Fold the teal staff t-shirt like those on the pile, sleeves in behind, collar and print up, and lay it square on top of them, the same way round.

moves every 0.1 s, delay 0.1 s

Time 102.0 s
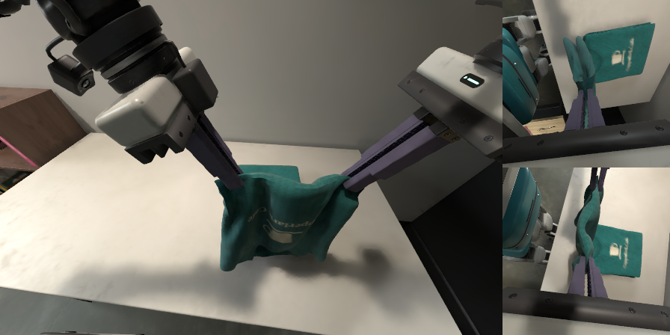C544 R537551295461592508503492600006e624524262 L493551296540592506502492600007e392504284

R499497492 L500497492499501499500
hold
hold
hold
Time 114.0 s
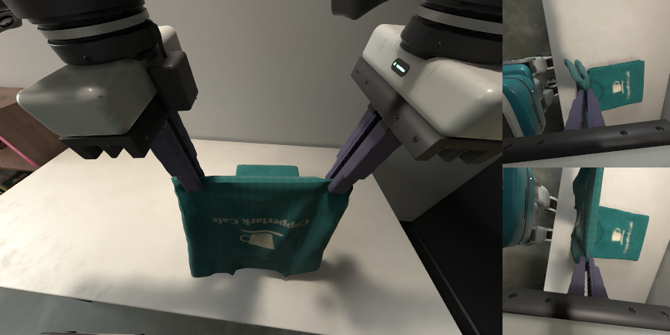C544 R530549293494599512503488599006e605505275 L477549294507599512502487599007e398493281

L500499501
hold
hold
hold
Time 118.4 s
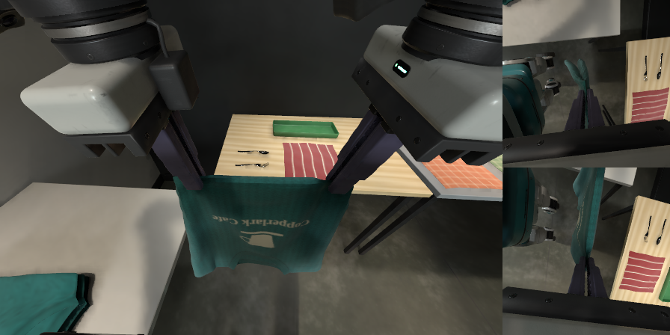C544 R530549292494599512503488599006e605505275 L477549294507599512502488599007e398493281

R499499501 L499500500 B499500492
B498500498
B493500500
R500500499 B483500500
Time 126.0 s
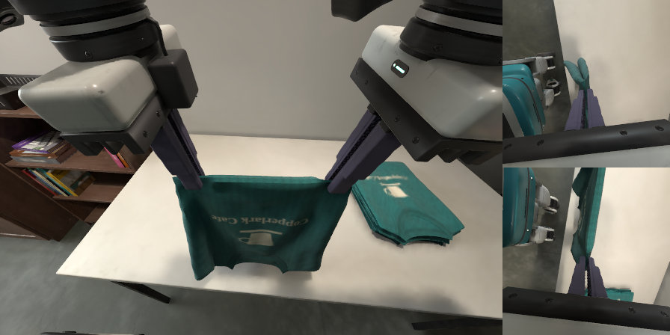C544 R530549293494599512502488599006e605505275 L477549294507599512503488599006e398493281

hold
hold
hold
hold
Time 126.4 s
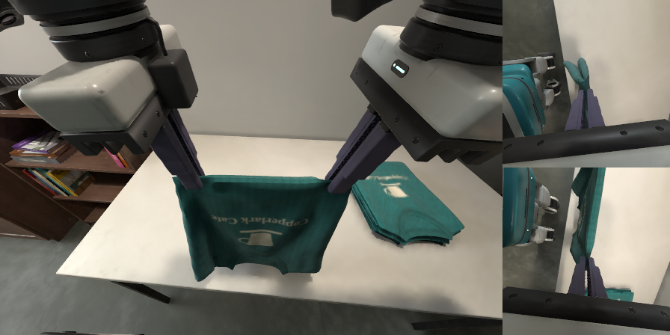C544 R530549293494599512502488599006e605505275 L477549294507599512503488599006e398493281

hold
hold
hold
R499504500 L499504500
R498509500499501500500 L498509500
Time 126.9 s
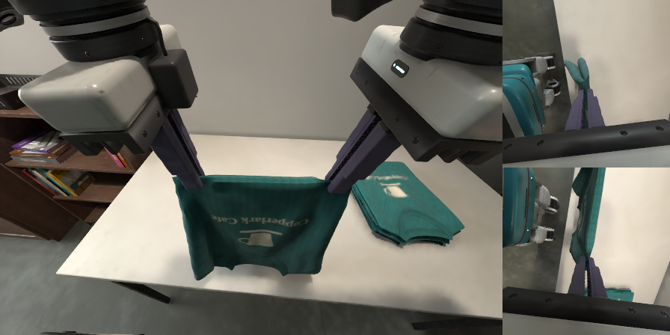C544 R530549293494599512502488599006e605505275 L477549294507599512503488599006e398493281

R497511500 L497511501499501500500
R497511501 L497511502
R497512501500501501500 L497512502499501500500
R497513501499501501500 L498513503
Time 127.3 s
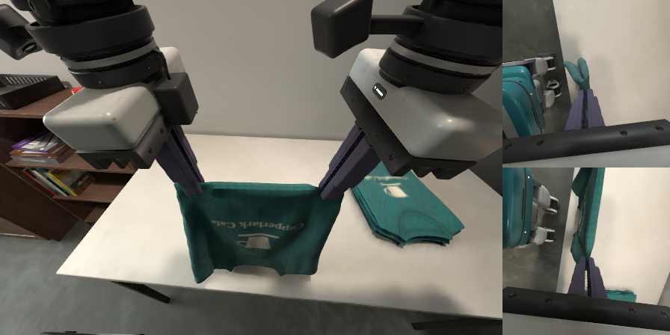C544 R528554293494599511503489599006e605506277 L476554295507599511504489599006e396496282

R498514503499501500500 L498514505
R498515506499501500500 L498515507499501500500
R498516510498500500500 L498516511498501500500
R499517515498500500500 L499517516
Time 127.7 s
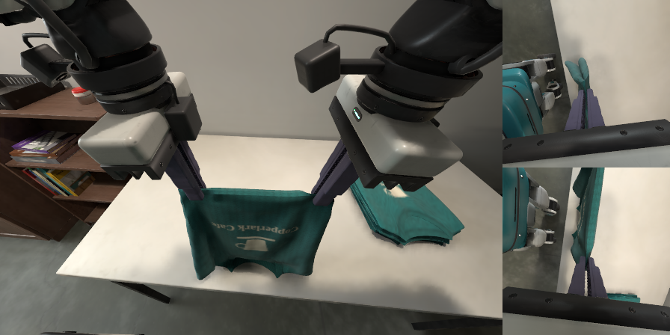C544 R527561295493599510505491599006e605510279 L475561297507599509505491599006e395499284

R500516518 L499517519499500500500
R500516519499501500500 L499516520498500500500
R499515520 L500515521e502507506
R499514522 L500514523500501500500e504505505
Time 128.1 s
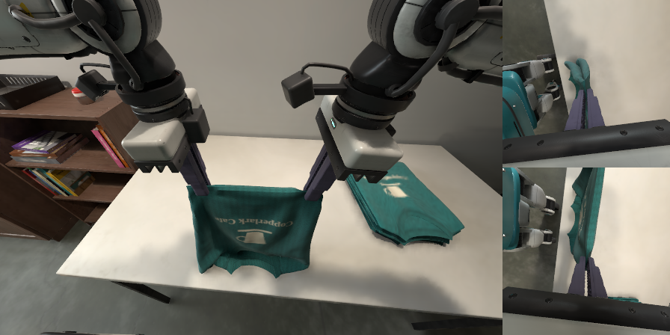C544 R527568303494600507505493600006e604515281 L474568306507600506505494600006e395504287

R500513524500500500500 L500512525500501500500
R501512526499501500500 L501512526
R501513527e495504505 L501513528500501500500
R501514528e495505505 L501514529
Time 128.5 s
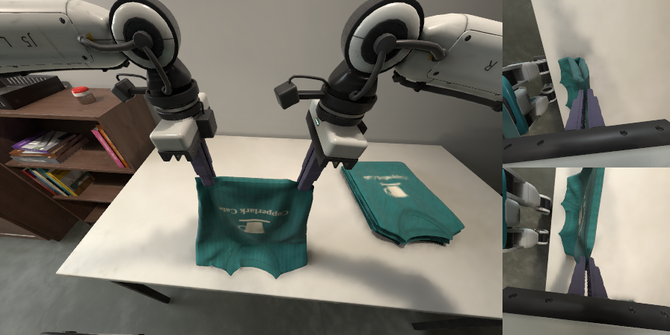C544 R527574314494600506506495600006e601518284 L474574317507600505506495600006e398507290

R501516529 L501516530
R501519529501501500500 L501519531
R501520531 L501521533501501500500
R501522532 L501522534
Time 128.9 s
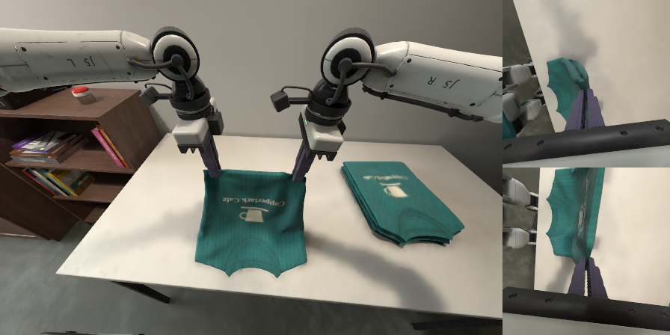C544 R527582326494600506507495600006e598522287 L475581330507600505507495600006e402512295

R501524532501501501500 L502523533
R502524532502501501500 L502524533502501500500
R502524531503501500500 L502525532
R501524529 L502525530503500499500
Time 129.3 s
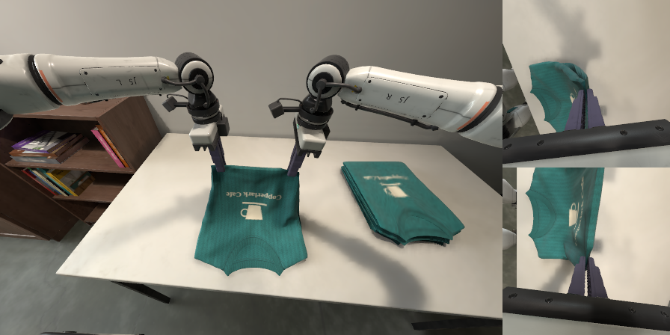C544 R528592341493600507508494599006e593528291 L475592345507600505509494599006e407518299

R501524529503500500500 L502524529503500499500e512512507
R501525528504500500500 L502524528504500500500e514510507
R502525526 L502524526504500500500
R502524525503500500500 L501525524503500499500
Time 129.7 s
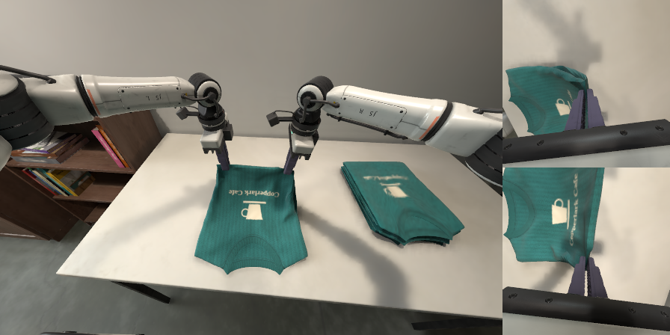C544 R529603353494599510509490599006e588533294 L476603358507599509509490599006e414525303

R501524524504500500500 L501525523503500499500
R502524522504500499500 L502524523504500500500
R502524520503500499500 L502524521504500500500
R501525519504500500500 L502524519503500499500
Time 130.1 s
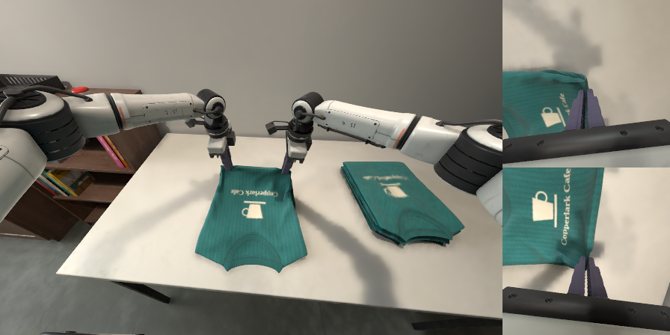C544 R529614363495599514508486599006e582539296 L477614368508599513509486599006e420532306

R501524518504500500500 L502524518504499499500
R502524517504500500500 L502523517504499500500
R501522515504500500500 L501522515503500500500
R501520514503500500500 L501520513503500500500
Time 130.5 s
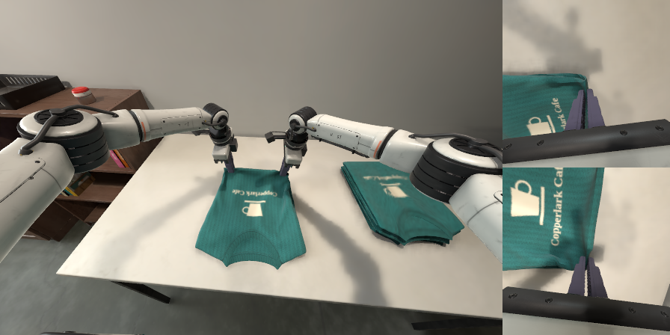C544 R530625371495598519508482598006e576545297 L478625376508598517508482598006e426539307

R501517512503500500500 L502517512504500500500
R501514511503500499500 L501515511504500500500
R501513509503500499500 L501513510503500499500
R501512508503500500500 L500512508503500499500
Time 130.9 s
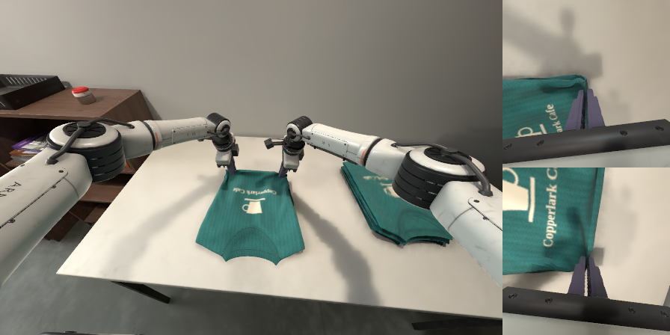C544 R530632376495597523508478597006e571550298 L478632381509597522509478597006e430545307

R501510507503500500500 L501510507503500500500
R500508506503500500500 L501508506503500500500
R500505504 L500505504
hold
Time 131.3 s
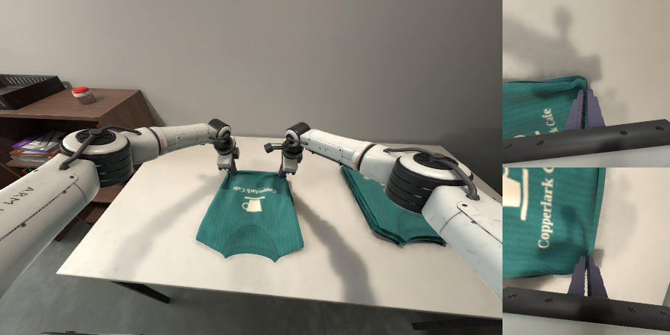C544 R531636379495596526508474596006e569553297 L478636383509596525508474596006e432548307

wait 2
L500500500
hold
R500500501
R499500502
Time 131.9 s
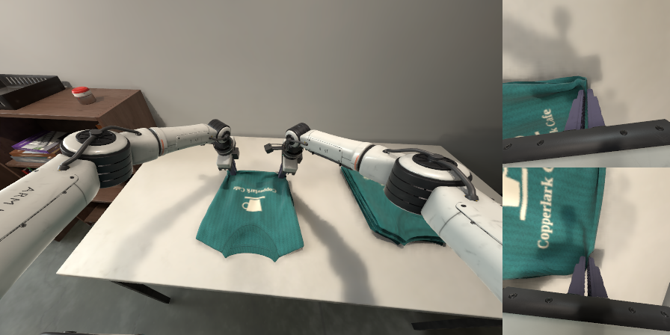C544 R531637379495596527508474596006e569553297 L478636383509596526508474596006e432548307

hold
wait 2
R500501500500500500503 L500500500500500500505
hold
R500500500500500500512 L500500501500500500511
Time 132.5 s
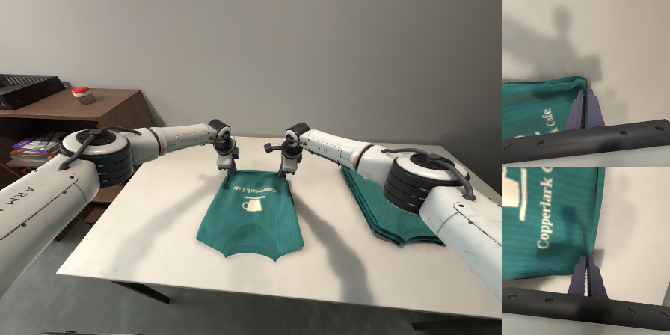C544 R530637379495596526508474596006e568553297 L478636383509596525508474596006e432548307

R500499500
hold
hold
hold
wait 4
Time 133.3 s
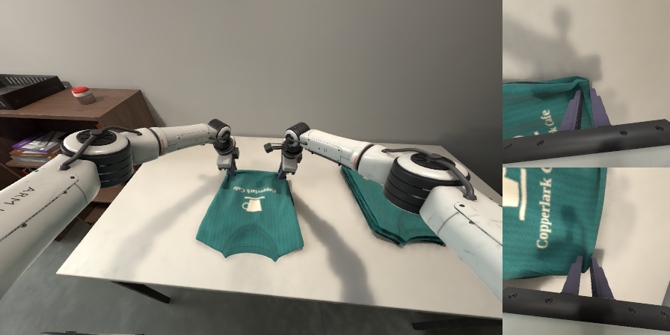C544 R530636379495596527508474596018e569553297 L478636384509596525508474596017e432548307

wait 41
R500499500500500500511 L500499500500500500511
R500499501
R500498503502500500520 L500497502501500500521
R500496506503500500500 L501496506503500500500
R501493506503500499516 L501494507503500500510
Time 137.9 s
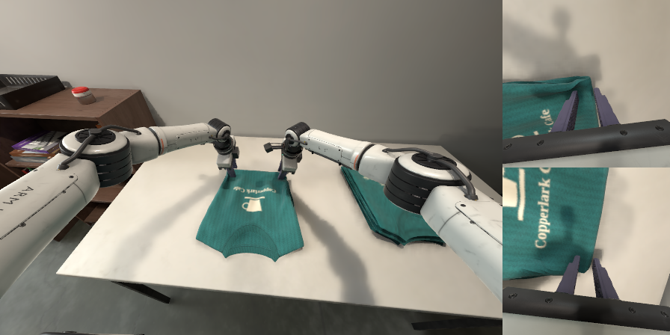C544 R530636380495596528508472596038e569553297 L478635384509596527508473596038e432548307

R501492505 L500492505502500500500
R500489502 L500489502
R500485498499500501500 L499485498499500500500
R500482496498500501500 L499482496498500500500
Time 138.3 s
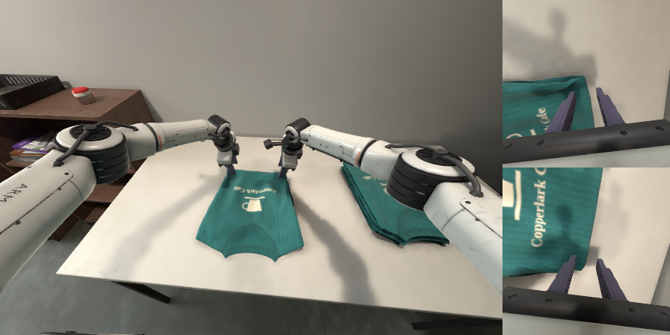C544 R530631382496595530508470595044e569551298 L479631386509595529508470595044e432546307

R500480495498500500500 L500480495498500500500
R499480493498500500500 L500480493498500500500
R499481492498500500500 L499481493498500500500
R499486494 L500486494498500500500
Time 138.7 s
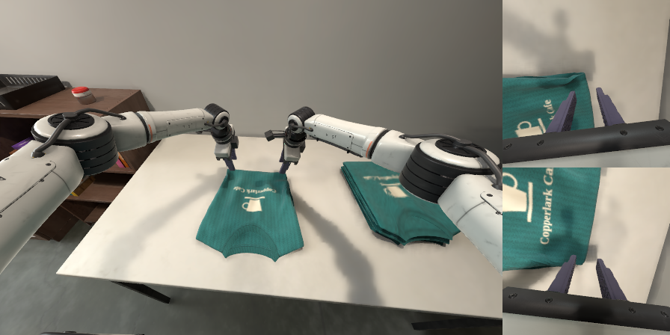C544 R530623379495596528508473596044e573546298 L478623383509596526508473596044e428541307

L500494497
hold
hold
R500500500
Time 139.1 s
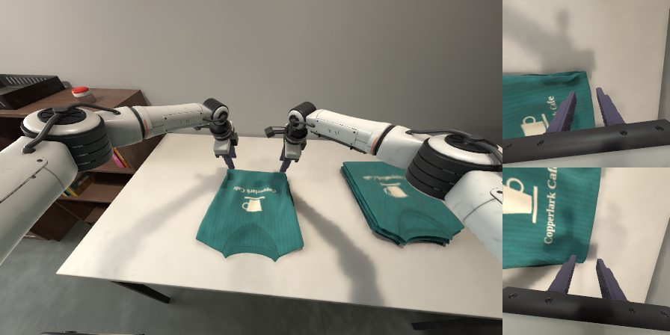C544 R530620378495596527508474596044e574544298 L478620382509596525508474596044e427538307

R503499498499502500500 L501500497500498500500
R509499495499505501500 L504499493499495500500
R513498493499506501500 L506497489498493500500
R515498492498507501500 L508497487498492500500
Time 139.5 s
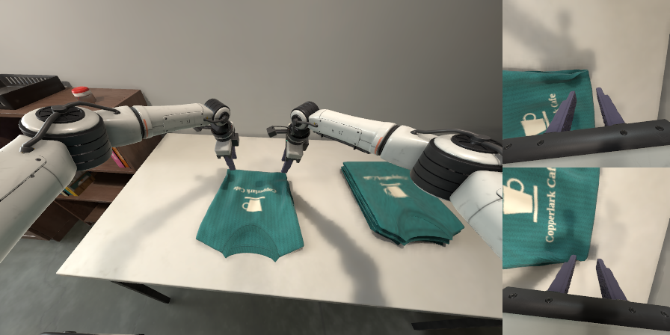C544 R533620377496596526513475596044e576544297 L479620380508597525504475597044e427538307

R515498492497508501500 L508498485498492499500
R516498491497509501500 L508498484497491499500
R517497490498510501500 L508498484497490499500
R518497490498510501500 L511498482497490499500
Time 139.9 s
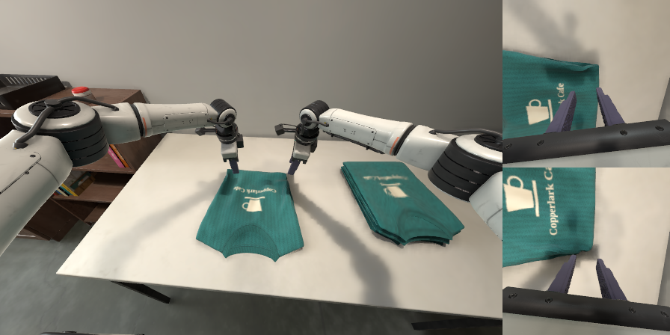C544 R540619373498597523526478594044e582543296 L483619374506597522490479597044e427536307

R518497489497510501500 L511498480497489499500e503491500
R518498488497511501500 L511499480497488499500
R519498488497512501500 L512499479497488499500
R519498488497512501500 L513499477497488500500
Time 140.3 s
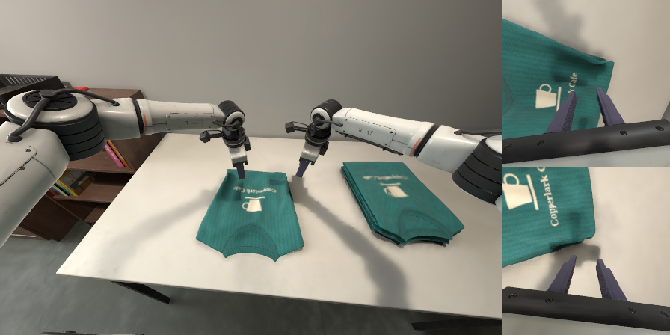C544 R548618368500598520541482589044e589542293 L488618365504598519473483595044e428532307

R519498488496512502500 L514499476496487500500
R518498487496513502500 L514499476496487499500
R518498487497513501500 L514500475496486499500
R516499486497513501500 L515500473496486499500
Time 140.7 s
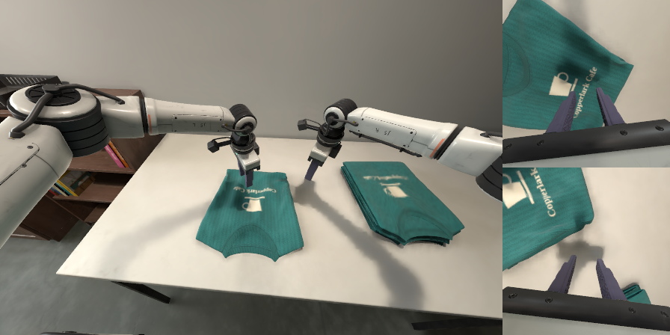C544 R556617362500599515558488580044e595541290 L494617355502599515454488588044e430531307

R516499486497513501500e513495492 L517500472497486499500
R515500486497513501500 L517500472497485499500
R515500486497513501500 L518502470497484499500
R514500486498512501500 L520503467497484499500
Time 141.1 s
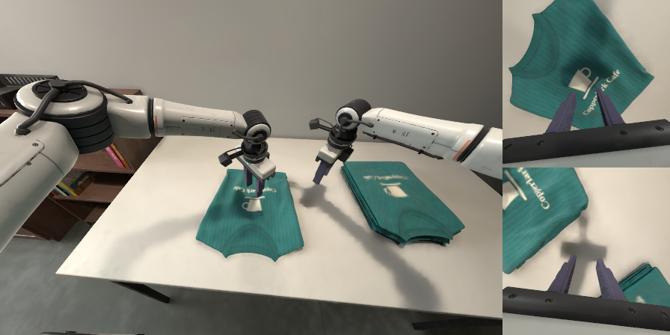C544 R563616356501599511573492568044e601539287 L501617342500599510435492576044e434529308

R513500486499511501500 L521504465497484499500
R513500486498512501500 L522505464497484499500
R513500486498512501500 L522506464497484499500
R513500486498511501500 L522508465497484500500
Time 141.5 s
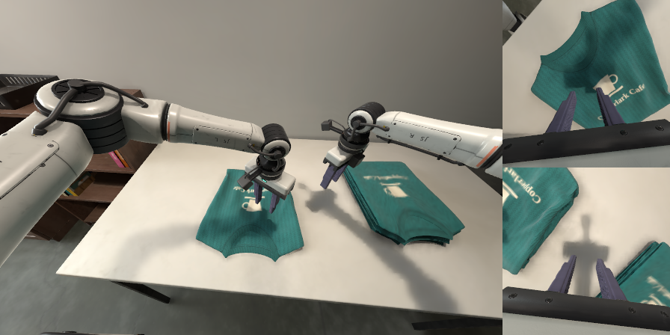C544 R569616350501600508585495553044e607539283 L511619327500600506419496558044e440529308

R512500486499511500500 L521509467498484500500
R511501487499512500500 L519509469498484499500e518501498
R511501487498511501500 L516509473497485499500
R510501487498511501500 L513510477497485499500
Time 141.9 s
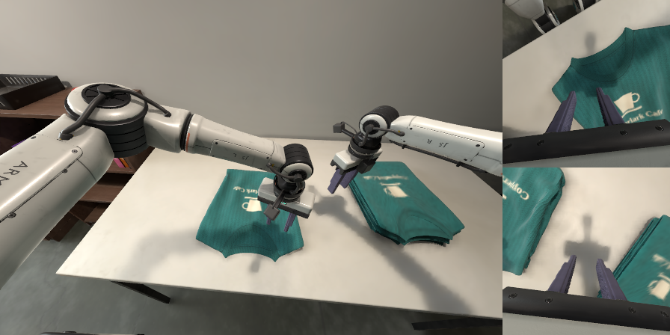C544 R574616344502600506593496537044e612539278 L520623313499600503407498537044e449530307

R509501487499511501500 L511511481498486499500
R509500488499510501500 L509511485499489499500
R508500488498510501500 L507512488500492500500
R507501488498510500500 L505515491500493500500
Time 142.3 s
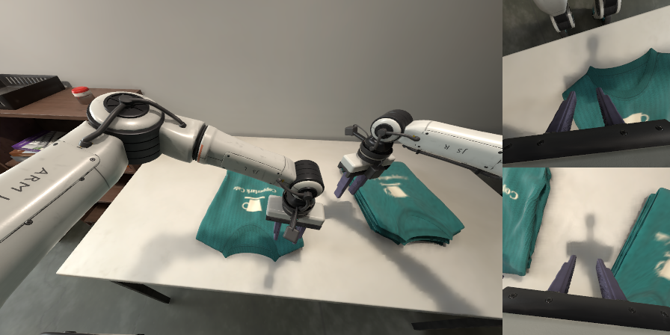C544 R578617339501600504598498522044e617539273 L524628305500600500402500518044e454533306

R506501489499509500500 L504516493500494500500
R506501490499509500500 L502514495500495500500
R505501490499508501500 L501513498500496500500
R504501491499508501500 L500513499
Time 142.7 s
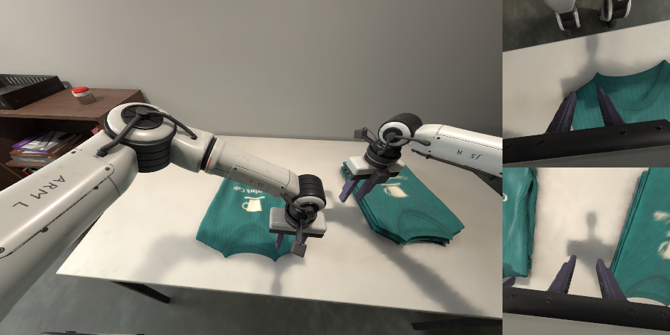C544 R581617334501600502600499508044e620539270 L526635302500600500400500510044e457537306

R503501492499507500500 L500512499
R503501492499507500500 L500510499
R502501492499507501500 L500510500
R502500493499506501500 L500510500
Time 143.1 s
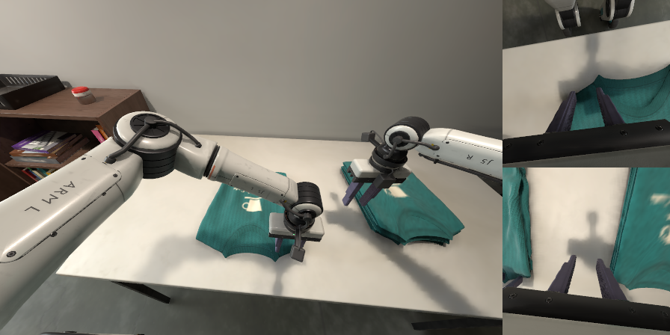C544 R582618330500600501600500496044e622539267 L526640302500600500400500509044e458540305

R501500495499504500500 L500507500
R500500498500502500500 L500503500500500500497
hold
hold
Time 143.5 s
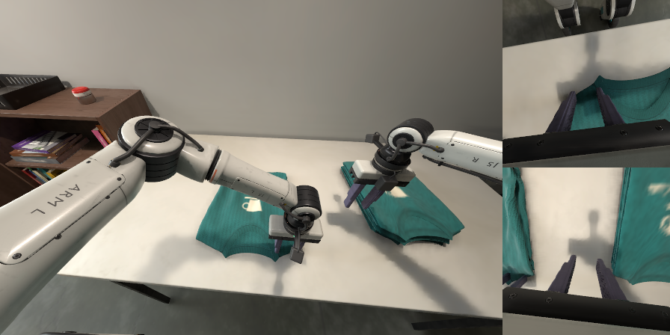C544 R583618328500600500600500491044e623539266 L526642302499600500400499509044e459542305

L500501500500500499508
hold
R500500500
hold
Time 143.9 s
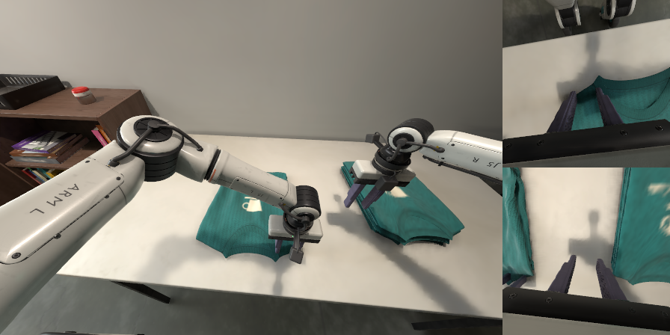C544 R583618328500600500600500491044e623539265 L526642302500600500400500509042e458541305

hold
L500502500500500500493
hold
hold
hold
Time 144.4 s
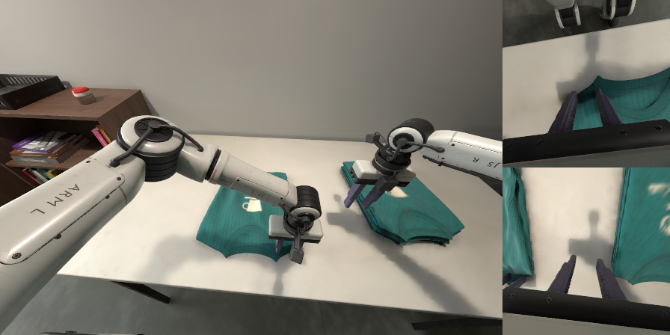C544 R583618328500600500600500491044e623539265 L526642302500600500400500509035e459542305

hold
hold
L500502500499500500494
hold
hold
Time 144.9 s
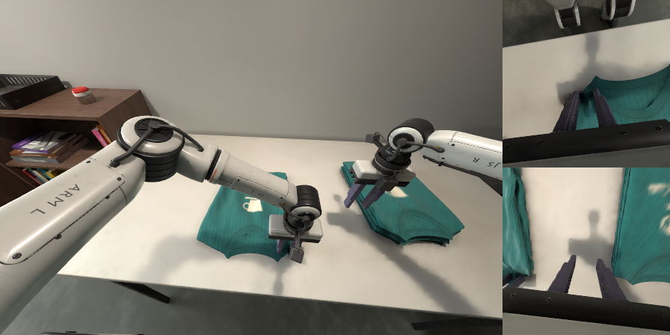C544 R583618328500600500600500491044e623539265 L526642302499600500400499509030e459542305

hold
L500501500500500499494
hold
L500502500500500500500
hold
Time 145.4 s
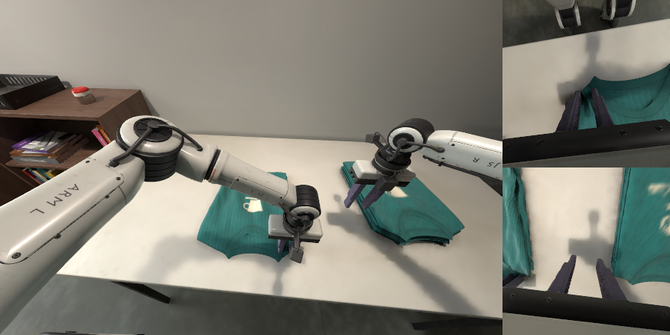C544 R583618328500600500600500491044e623539265 L526642302500600500400500509024e458542305

L500502500500500500494
hold
hold
hold
L500502500500500499493
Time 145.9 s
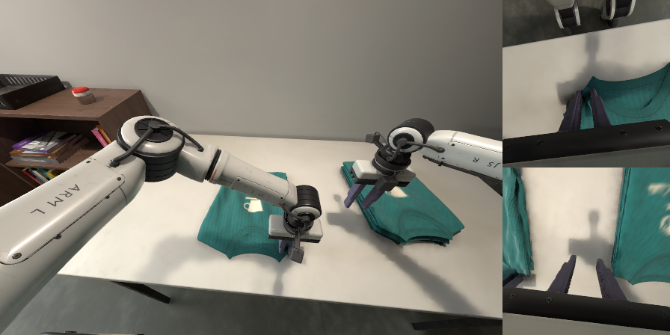C544 R583618328500600500600500491044e623539265 L526642302499600500400499509018e459542305

hold
hold
hold
L500502500500500500496
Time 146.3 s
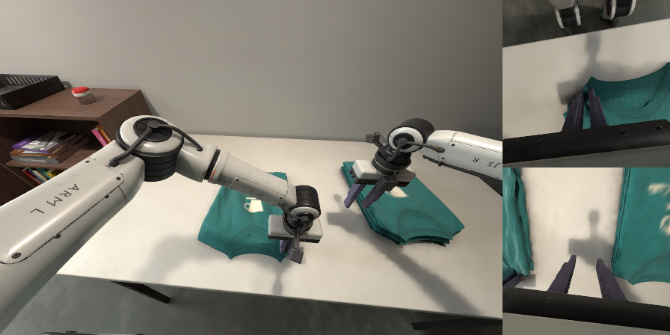C544 R583618328500600500600500491044e623539265 L526642302500600500400500509012e458542305

hold
hold
hold
L500502499499500500495
hold
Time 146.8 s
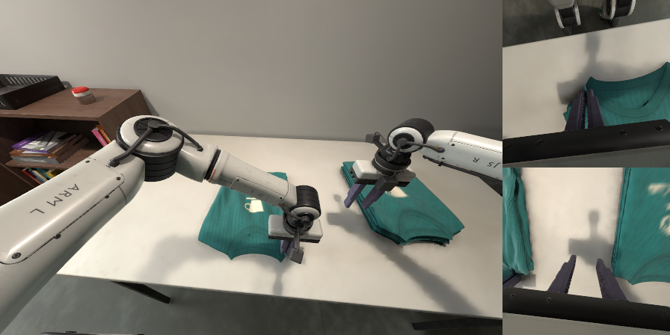C544 R583618328500600500600500491044e623539265 L526642302500600500400500509006e458541305

hold
hold
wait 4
L500495501
L500488502500501500500
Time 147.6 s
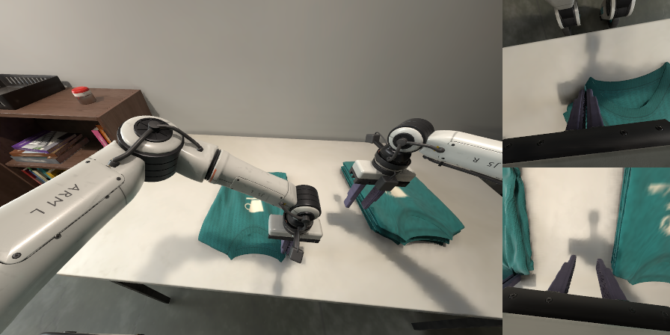C544 R583618328500600500600500491044e623539265 L526642302500600500400500509004e458542305

L500484503
L499482504500501500500
L499480506
L498479507500501500500
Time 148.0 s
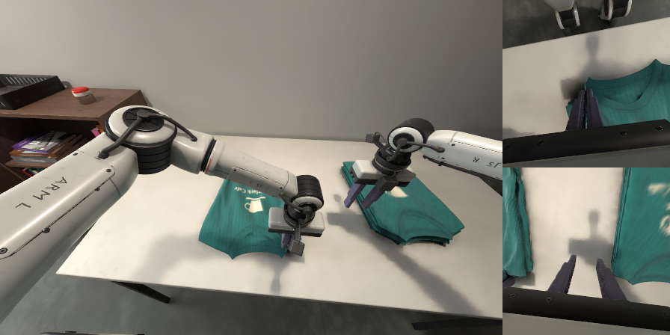C544 R583617328500600500600500491044e623539265 L525634304500600500401500510004e457538306

L497478508500501500500
L497476509500501500500
L495475511500503500500
L494474513501505500500
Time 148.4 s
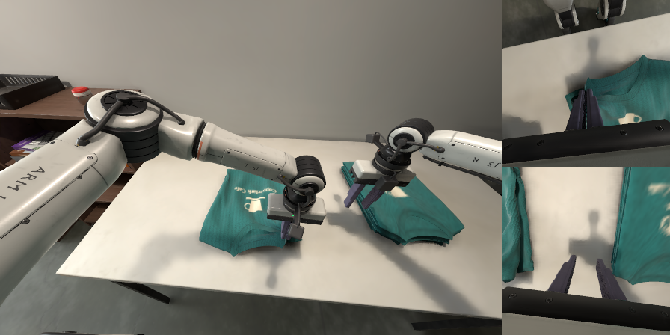C544 R583617328500600500600500491044e623539265 L524624307500600500401500512004e454532306

L492472517502506501500
L489470520502507501500
L486470523502508500500
L483469526502509500500
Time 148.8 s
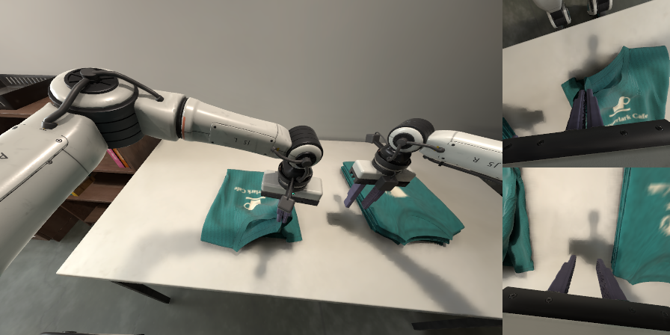C544 R583618328500600500600500491044e623539265 L520611315500600503403499522004e448526307

L481470527502509500500
L481471529502508501500
L480474529503508501500
L480477527503509500500
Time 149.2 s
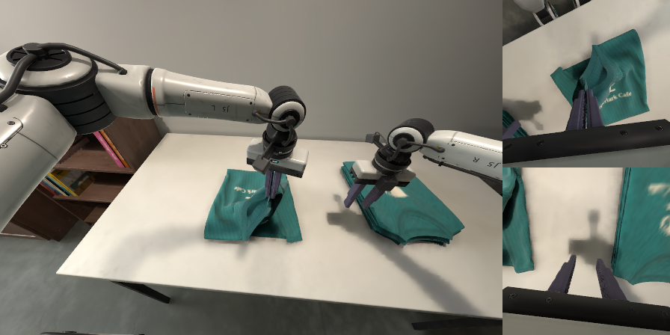C544 R583618328500600500600500491044e623539265 L512598327500600506406498535004e440520306

L481480526503509500500
L482483525503509501500
L482485524503510502500
L483486523504510502500
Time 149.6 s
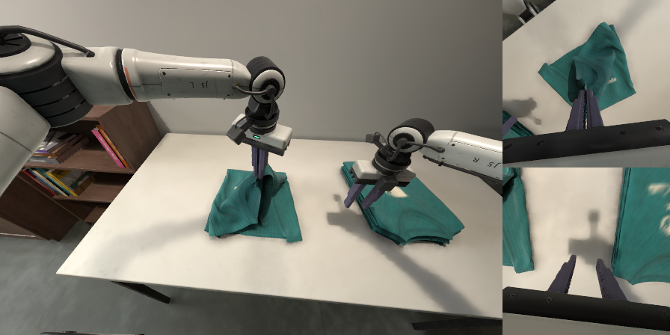C544 R583618328500600500600500491044e623539265 L503590339501599510412496547004e433516305

L483488521504509501500
L483489520504509501500
L483491520503508501500
L485492518503508501500
